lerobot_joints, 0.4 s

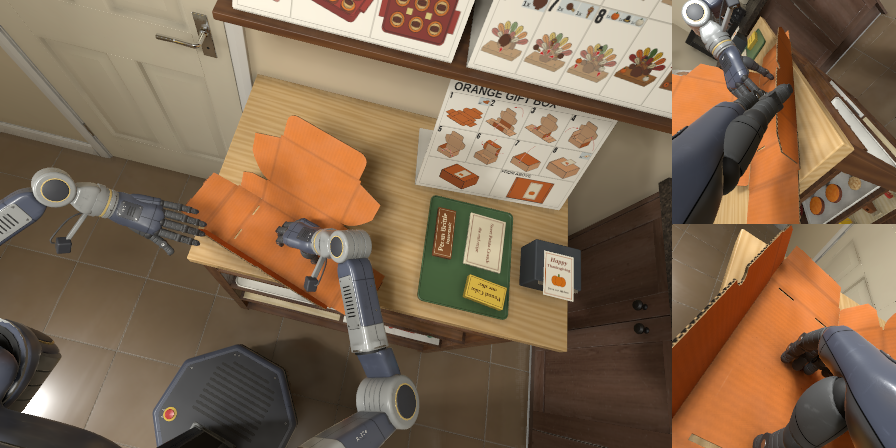R joints 24 58 -69 71 81 -71 -51, 515 -10 926, 1 1 -100, 5 100 1, 79, tips 15 -1 124, 21 93 126, 3 93 125, -12 95 122, -28 95 107. L joints 92 76 -96 106 116 -60 -80, 394 269 994, 25 -12 -96, -19 97 -17, 22, tips 59 -99 79, 27 -137 104, 4 -134 117, -17 -137 105, -39 -119 89. Torso joints 633. Base. Camera 269 -149 1876, 35 9 -93, 47 -88 9
{"right_j1.pos": 23.6, "right_j2.pos": 57.8, "right_j3.pos": -69.2, "right_j4.pos": 71.0, "right_j5.pos": 81.0, "right_j6.pos": -71.1, "right_j7.pos": -51.1, "right_grip.pos": 82, "right_thumb_x.pos": 14.7, "right_thumb_y.pos": -0.7, "right_thumb_z.pos": 124.2, "right_index_x.pos": 20.8, "right_index_y.pos": 93.0, "right_index_z.pos": 125.7, "right_middle_x.pos": 3.4, "right_middle_y.pos": 93.1, "right_middle_z.pos": 124.7, "right_ring_x.pos": -12.4, "right_ring_y.pos": 94.8, "right_ring_z.pos": 121.7, "right_little_x.pos": -28.0, "right_little_y.pos": 95.4, "right_little_z.pos": 106.9, "left_j1.pos": 92.2, "left_j2.pos": 75.9, "left_j3.pos": -96.3, "left_j4.pos": 106.0, "left_j5.pos": 116.1, "left_j6.pos": -60.0, "left_j7.pos": -79.8, "left_grip.pos": 22, "left_thumb_x.pos": 59.3, "left_thumb_y.pos": -99.2, "left_thumb_z.pos": 78.6, "left_index_x.pos": 27.3, "left_index_y.pos": -137.2, "left_index_z.pos": 103.6, "left_middle_x.pos": 4.1, "left_middle_y.pos": -134.2, "left_middle_z.pos": 117.0, "left_ring_x.pos": -17.1, "left_ring_y.pos": -137.3, "left_ring_z.pos": 104.9, "left_little_x.pos": -38.9, "left_little_y.pos": -119.4, "left_little_z.pos": 88.9, "t1.pos": 633.4, "forward.pos": 0.0, "left.pos": 0.0, "turn_left.pos": 0.0}

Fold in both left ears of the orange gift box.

{"right_j1.pos": 23.4, "right_j2.pos": 57.2, "right_j3.pos": -69.8, "right_j4.pos": 70.1, "right_j5.pos": 80.6, "right_j6.pos": -70.9, "right_j7.pos": -51.8, "right_grip.pos": 81, "right_thumb_x.pos": 14.7, "right_thumb_y.pos": 0.9, "right_thumb_z.pos": 124.7, "right_index_x.pos": 20.6, "right_index_y.pos": 93.5, "right_index_z.pos": 125.6, "right_middle_x.pos": 3.6, "right_middle_y.pos": 93.3, "right_middle_z.pos": 125.6, "right_ring_x.pos": -12.4, "right_ring_y.pos": 94.6, "right_ring_z.pos": 121.7, "right_little_x.pos": -28.0, "right_little_y.pos": 95.4, "right_little_z.pos": 107.0, "left_j1.pos": 92.0, "left_j2.pos": 75.9, "left_j3.pos": -96.2, "left_j4.pos": 105.8, "left_j5.pos": 116.1, "left_j6.pos": -60.0, "left_j7.pos": -79.8, "left_grip.pos": 0, "left_thumb_x.pos": 33.8, "left_thumb_y.pos": -80.8, "left_thumb_z.pos": 94.8, "left_index_x.pos": 29.3, "left_index_y.pos": -112.2, "left_index_z.pos": 120.6, "left_middle_x.pos": 5.5, "left_middle_y.pos": -39.8, "left_middle_z.pos": 65.0, "left_ring_x.pos": -10.0, "left_ring_y.pos": -36.1, "left_ring_z.pos": 62.7, "left_little_x.pos": -21.5, "left_little_y.pos": -36.3, "left_little_z.pos": 56.7, "t1.pos": 632.8, "forward.pos": 0.0, "left.pos": 0.1, "turn_left.pos": 0.0}
